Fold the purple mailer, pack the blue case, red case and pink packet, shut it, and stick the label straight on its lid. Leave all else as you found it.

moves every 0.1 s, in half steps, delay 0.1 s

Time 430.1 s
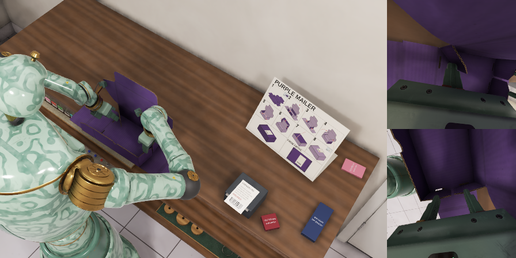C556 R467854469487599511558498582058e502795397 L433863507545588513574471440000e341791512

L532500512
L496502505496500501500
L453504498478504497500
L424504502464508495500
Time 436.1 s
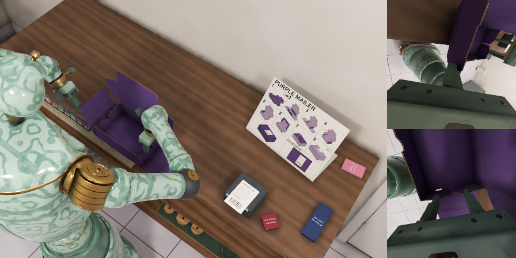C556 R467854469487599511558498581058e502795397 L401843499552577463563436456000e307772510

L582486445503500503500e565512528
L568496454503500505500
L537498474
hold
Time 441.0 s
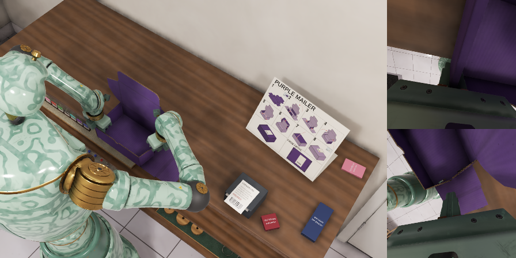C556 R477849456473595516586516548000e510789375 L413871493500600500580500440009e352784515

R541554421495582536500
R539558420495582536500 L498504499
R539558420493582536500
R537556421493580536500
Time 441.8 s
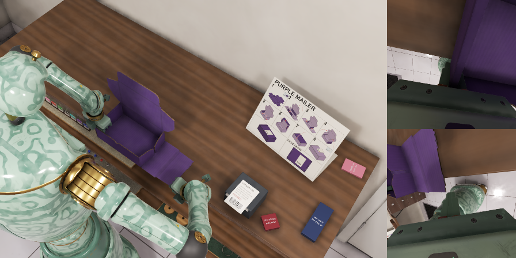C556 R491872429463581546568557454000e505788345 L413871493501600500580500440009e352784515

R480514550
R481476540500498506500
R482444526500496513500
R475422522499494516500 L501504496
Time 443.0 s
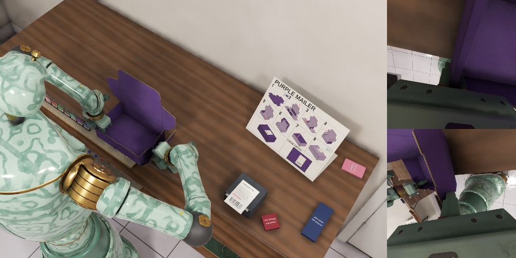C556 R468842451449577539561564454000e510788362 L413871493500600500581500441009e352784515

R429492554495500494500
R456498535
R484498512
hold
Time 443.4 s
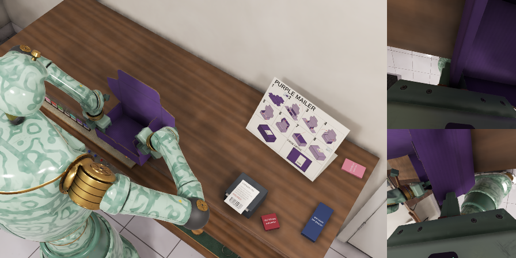C556 R457841460451579537563561452000e508792372 L413871493501600500581499441009e352784515

hold
hold
R495514509494498492540
R494528513487496481540
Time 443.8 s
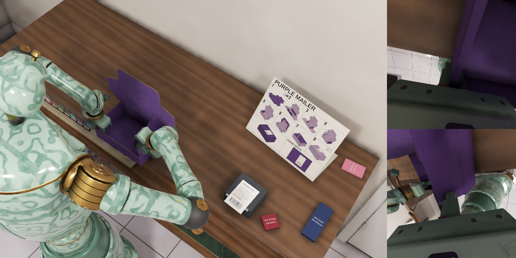C556 R457841460451579537563561452000e508792374 L413871493501600500580499440009e352784515

R500538508484496476540
R504544499484498476540
R503546497486500479532
R498540501487500481493
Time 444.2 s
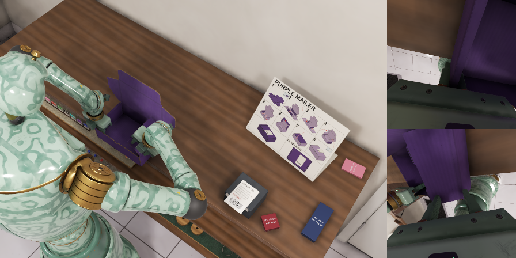C556 R457849461464589526572545448073e506794383 L413871493500600501580500440009e352784515

R495536503484500478500
R497532503481500473492
R498532501480500471500
R502532499478500468492
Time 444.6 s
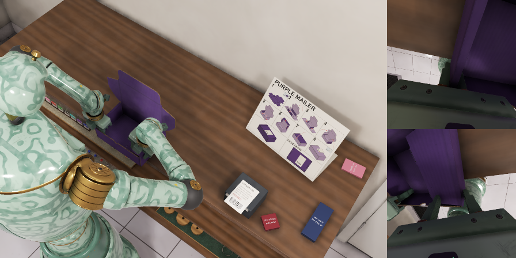C556 R456857462479597515578526443054e502796393 L413871493501600501580500440009e352784515

R503534497478500470500
R505538497481500473492
R506538495488500484500
R503542497
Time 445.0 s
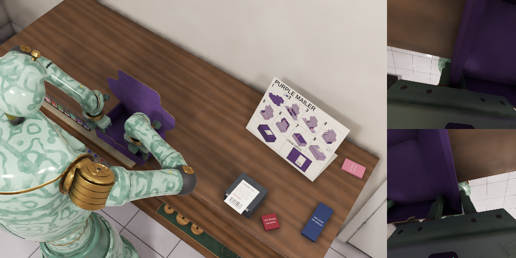C556 R457863462499600501581501441039e497797404 L413871493501600501580500440009e352784515

R506532495
R506516494500500500488
R508506494
R508504494500500500490
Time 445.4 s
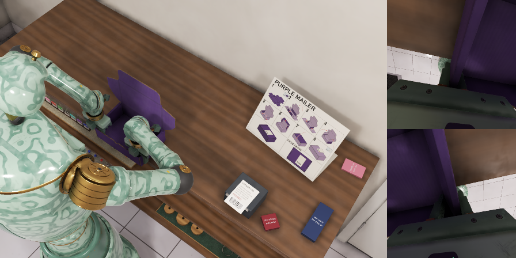C556 R458868461500600500581500441030e497798402 L413871493501600501580500440009e352784515

R509502492498500499490
R508502494499500498490
R506504495499500498490
R503504497499500498490
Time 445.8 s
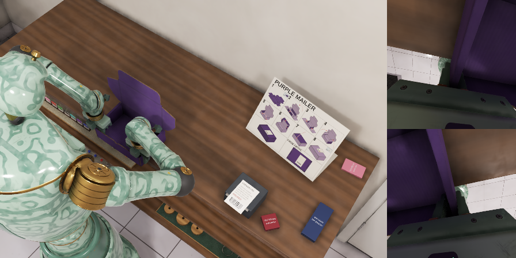C556 R459868460499600501581502441020e498798400 L413871493501600501580500441009e352784515

R501504498497500497490
R500504500497500497492
R498504501499500498494
R496504501498500499495
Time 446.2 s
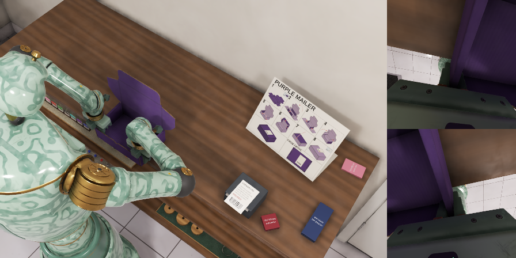C556 R460868460500600500581500441009e498798400 L413871493500600501580500441009e352784515

R496504501498500499497
R496510501
R498518499
R498526499
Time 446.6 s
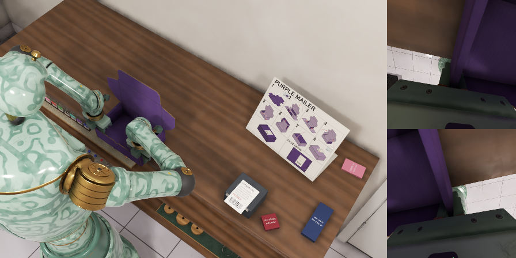C556 R460868460500600500581500441009e498798400 L413871493500600501580500441009e352784515

R499530498498500499505
R499526498
hold
hold
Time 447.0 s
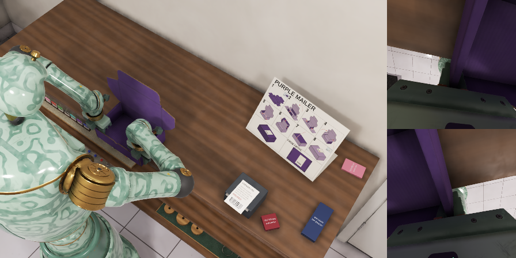C556 R460870460500600501581500441009e497799400 L413871493501600501580500441009e352784515

hold
R498504499499500502490 L501502498
R499496502 L501498502
R508492515 L510498516
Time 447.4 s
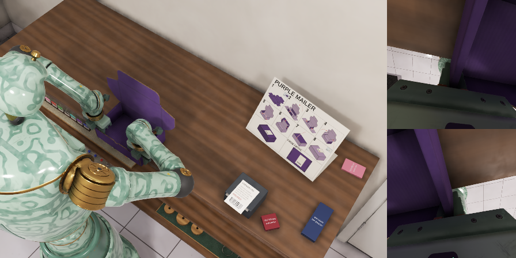C556 R460871460499600500580500441009e497799400 L413871493500600500580500440009e352784515

R518492529 L520496529
R526494537 L526496537
R526498537 L528498538
R520500529501500498500 L522500530
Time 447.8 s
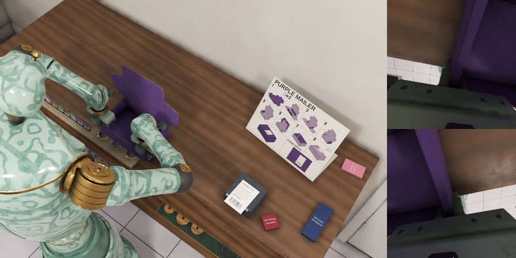C556 R465870467499600500581500441009e496797404 L418870500500600500580499440009e355783515

R511500518501500498510 L513500519502500501510
R506496508 L506498506
R501486502 L502488501e505488506
R500454500 L500454500500500500500e497468516
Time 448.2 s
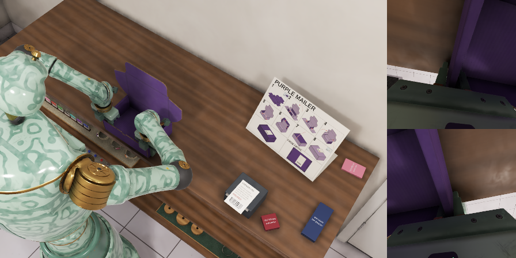C556 R466869469500600499581500441009e496797406 L420870503500600500580500440019e357782515

R500420500 L498420501
R500400500 L498402499
R499406502 L502406499
R499440516 L518438503
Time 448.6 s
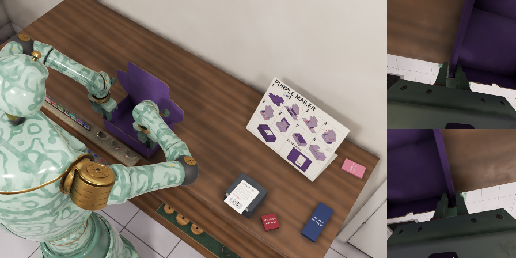C556 R466851469500600500581500441019e502788407 L420852503501600500580500440019e354771520

R499476531 L531476507
R499506531 L529508509
R502520521 L519520508
R500522506 L507522504
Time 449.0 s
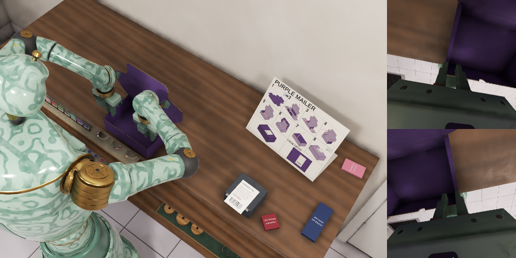C556 R466850475500600499581500441019e500788412 L426851505500600500580500440019e359771519

R500518500 L502516501
R498516499 L501516498
R500516500 L501518498
L498518499
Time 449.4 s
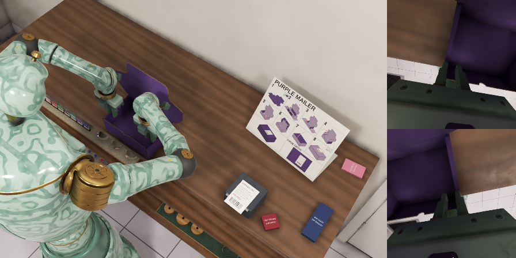C556 R466852475500600500581500441019e498789412 L426853505500600501580500440019e360772518

hold
hold
hold
R500472500 L498478499
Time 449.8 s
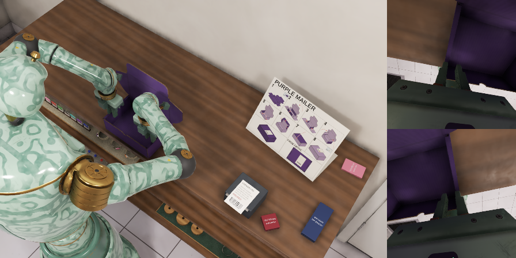C556 R466852475500600500581500441019e498789412 L426853505500600501580500440019e360773518

R503432497499500502540 L498436499
R519404487502494501540 L502400501
R532404472500486500540 L499392498
R543406469500484500524 L499392498
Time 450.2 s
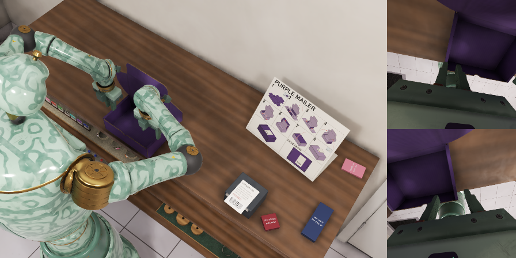C556 R470836472500600500583500445061e505779410 L426836505501600500580500440019e358762521

R551410478499484502500 L500392500
R563418492498482501500 L499392502
R574424504498482499500e520458481 L498392499
R579430514498484499500e511466491 L498392499
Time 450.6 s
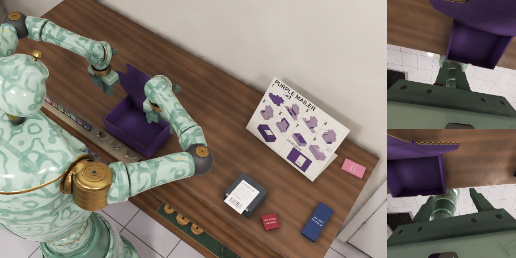C556 R482819470500600500590500456084e511769404 L426814505501600500580500440019e356748522

R581436521498484499500 L500392500
R583440523500482500500 L500392500
R575444521500484500500 L498400499
R548462513500490500500 L499434498
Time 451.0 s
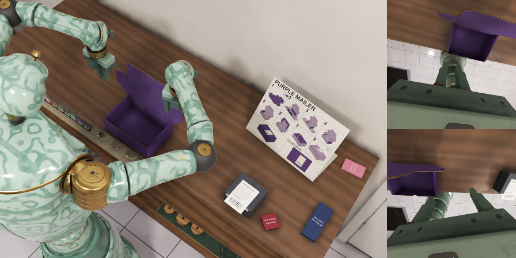C556 R499806475499600500594501467084e513762405 L426792505501600500580500440019e355734520

hold
hold
hold
hold
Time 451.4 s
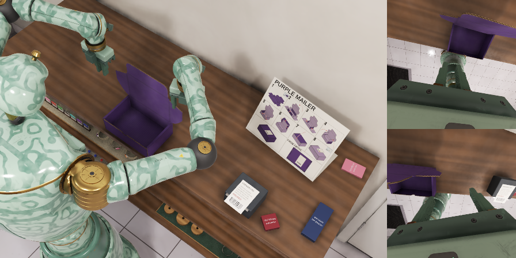C556 R501804475499600500595501469084e512761405 L426789505500600500580500440019e355732520

hold
B502495497
L500498500 B504487493
B506477489
B509467484
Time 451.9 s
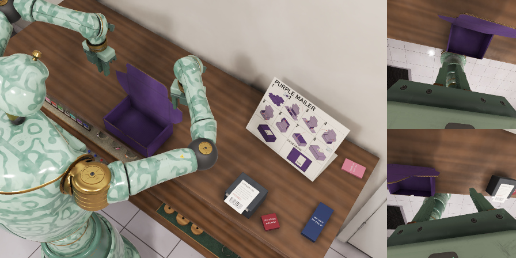C556 R505804473500600500595500467084e518761401 L430789503501600500579499439019e362732518

R506500495 B511458479
B513450475
B514444472
B516439469
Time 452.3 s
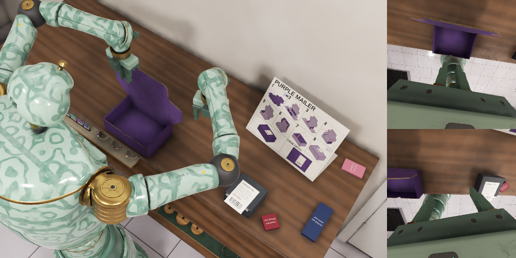C556 R528804458500600500592500461084e537761384 L455788493500600500575500434019e390732512

B517434467
B517432466
B517431466
B517432466
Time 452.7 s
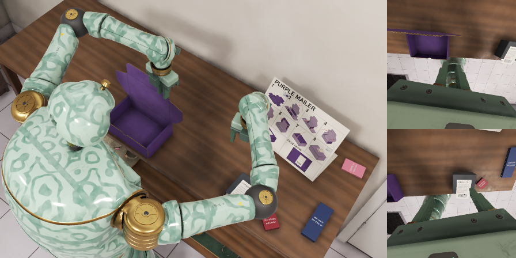C556 R560805432499600500588501453084e561761358 L491789474500600500568500427019e428732500

B516434467
B515439469
B515444472
B513451476
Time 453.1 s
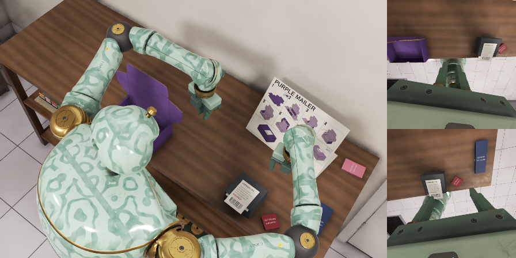C556 R587805405499600500583501444084e581761331 L523788453500600500561500421019e461732485

B511459479
B509468483
B506476488
B503486494
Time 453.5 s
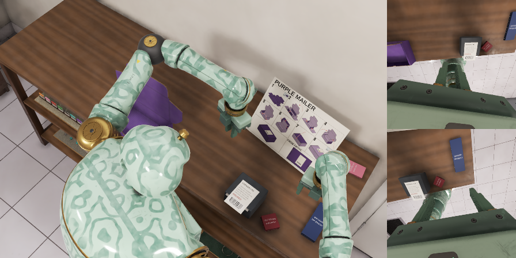C556 R603805387499600500580501440084e591761316 L541788439500600500556500417019e479732476

hold
hold
hold
hold
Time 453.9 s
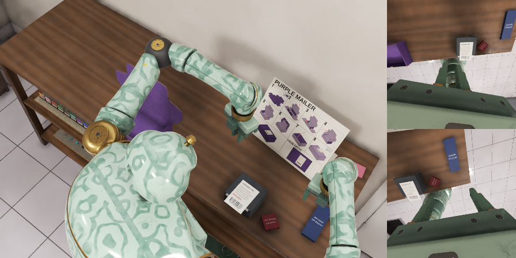C556 R604804385500600500579500439084e592761315 L543788438500600500556500417019e481732475

hold
hold
hold
hold
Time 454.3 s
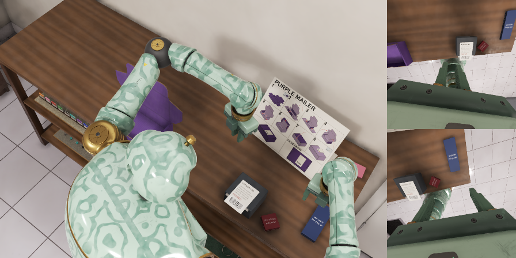C556 R605804385500600500579500439084e592761315 L543788437500600500556500417019e481732475

R500506500e502498499 L500506500e500500500
R501518498e505500497 L501518498e500506500
R501532498e507510496 L500532500e502516501
R500544500e509520497 L500542500e503526503
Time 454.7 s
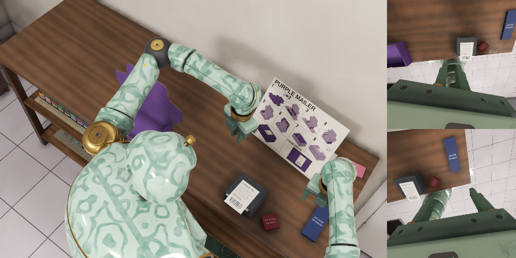C556 R605807385500600500580500439084e593762314 L543791437500600500556500417019e481733475

R500554500e509530499 L500554500e505534504
R500546500e509530499 L500546500e505532504
R500538500e509530499 L500538500e503532505
R498538499e508532500 L498538499e505534506
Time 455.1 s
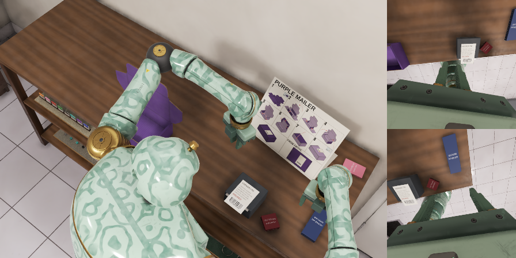C556 R605818385499600500580500439084e595768314 L543802438500600500556500417019e482740476

R498534499e508528500 L500534500e505530506
R500532500e508526500 L500532500e505528504
R500532500e510528501 L498534499499500502500e505528504
R500540500e510534501 L498540499e505534506
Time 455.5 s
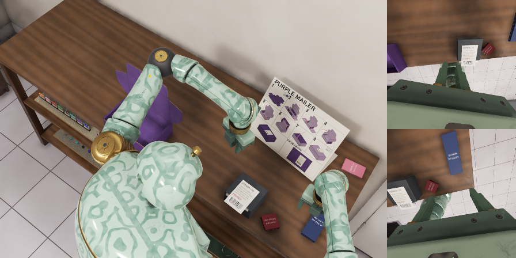C556 R605825385500600500579500439084e596774314 L543809438500600500556500417019e483747477

R498540499e511534499 L500538500e505534506
R500540500e511534499 L500540500e504534507
R499538498e511532499 L499538498e504534507
R499536498e511530499 L498538499e504532507
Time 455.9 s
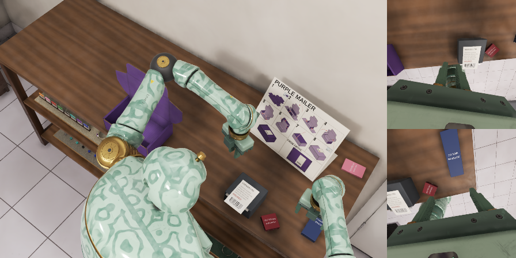C556 R605834385499600500579500439084e599782313 L543818438499600500556500417019e484754478

R498534499e511528499 L498536499e505528506
R498530499e510526501 L498532499e503526505
R500520500e511518499 L499518498501500498500e501516502
R500506500e506504500 Le498504499
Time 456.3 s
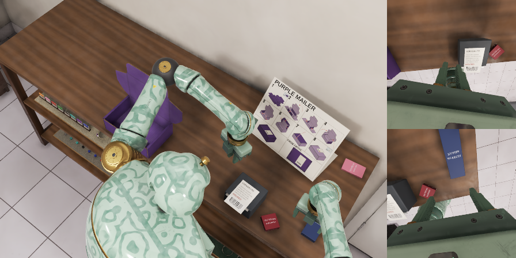C556 R605841385499600500580500439084e601787313 L543825438500600500556500417019e485759479

hold
R498496499 L498498499
hold
hold
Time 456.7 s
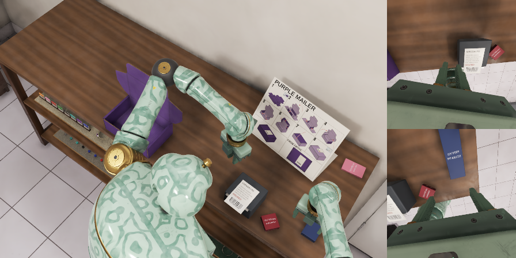C556 R604841385499600500579501439084e601786313 L543825437500600500556500417019e484759479

R535518528
R570536557
R587546571498498499500
R582542567
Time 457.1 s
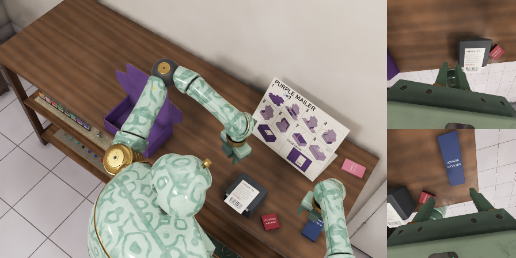C556 R614846393499600500579501439084e600791325 L543825437500600500556500417019e485759479

R550526540
hold
R502500501
hold
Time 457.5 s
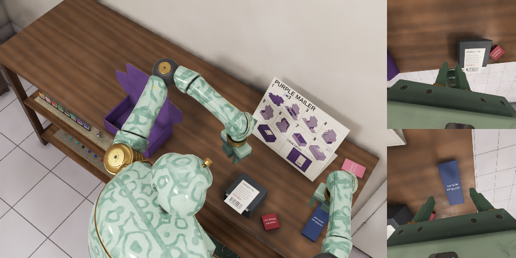C556 R623850400499600499580500440084e599793332 L543825437500600500556500417019e485759479

R500508500
R501542496
R501578490
R500586492501498498500
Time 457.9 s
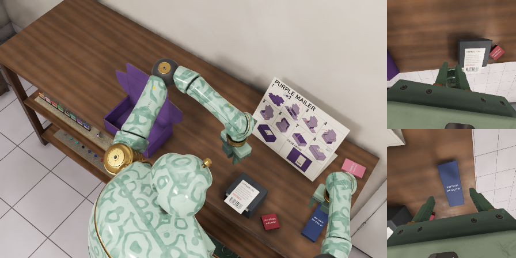C556 R623856399500600499580500440084e598798332 L543825437500600500556500417019e485759479

R499570496
R498546499
R498526499
R498510499
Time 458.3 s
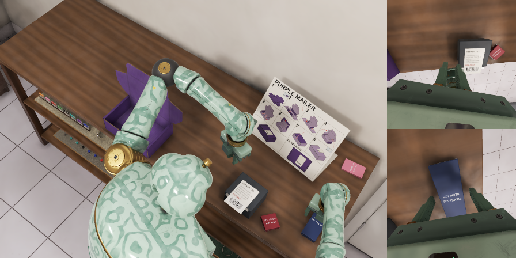C556 R624870399500600499580499441084e597804332 L543825437500600500556500417019e485759479

hold
hold
R500498500500500500460
R500500500500500500460
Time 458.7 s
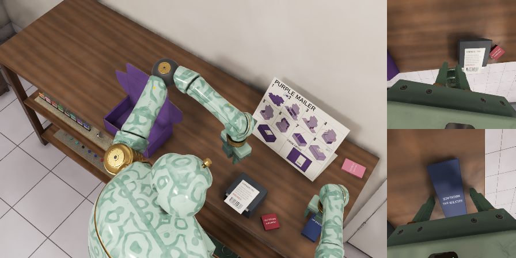C556 R623871399500600500580499441081e597805332 L543825437500600500556500417019e485759479

R500500500500500500460
R498500499500500500490
R498500499500500500490
R498500499500500500490
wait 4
R500456500 L531504468500536500540
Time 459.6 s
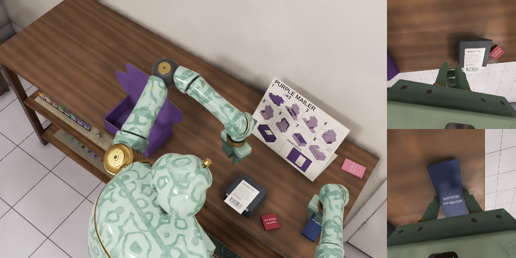C556 R623871399500600500580499440054e597805332 L543825437500600500556500417019e485759479

R500412500 L562510435500574500540
R502384499 L578512417500590500540
R501382498 L578512417500590500525
R499378502 L577512419499590498500
